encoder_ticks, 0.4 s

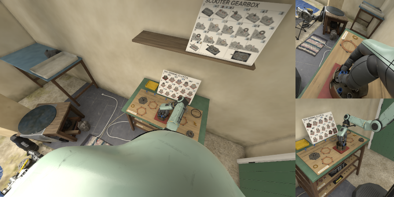R joints 5 22 64 36 -101 -87, 510 74 103, -22 0 -97, 0 100 0, 0, tips 20 44 148, 22 71 150, 8 54 78, -13 50 69. Torso joints 829. Base. Camera 53 19 986, 53 25 -81, 43 -90 0
2101,2303,2775,2461,899,1056,0,20,44,148,22,71,150,8,54,78,-13,50,69,829,0,0,2048

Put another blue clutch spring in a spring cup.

2102,2314,2708,2457,943,1023,0,20,49,147,22,67,148,8,54,78,-13,50,69,829,0,0,2048
